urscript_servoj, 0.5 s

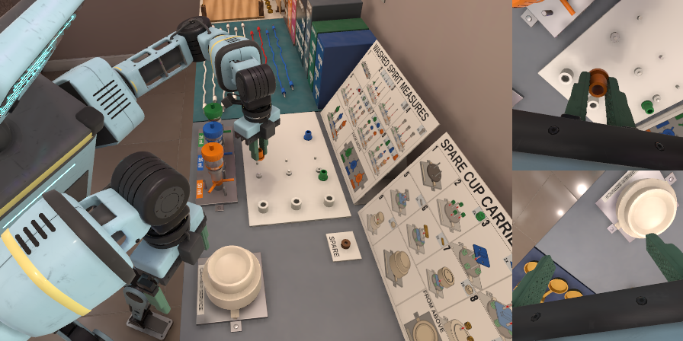R joints 141 14 -90 85 -69 97 -108, 497 -22 237, 0 0 -100, 0 100 0, 110. L joints -34 108 71 113 99 -93 18, 447 386 136, 0 1 -100, 37 93 1, 20. Torso joints 374. Base. Camera 737 -219 755, -31 63 -71, 91 41 -4
servoj([2.4626, 0.2427, -1.5735, 1.4817, -1.2111, 1.6881, -1.8813]) # right
rq_move(0) # right
servoj([-0.6015, 1.8903, 1.2413, 1.9700, 1.7325, -1.6168, 0.3147]) # left
rq_move(209) # left
set_torso([0.374])
set_base([0.000, 0.000, 0.0000])

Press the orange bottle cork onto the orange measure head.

servoj([-0.3986, 1.8231, 1.2952, 2.1961, 1.9168, -1.7784, 0.8752]) # left
rq_move(254) # left
set_base([0.000, 0.000, 0.0001])
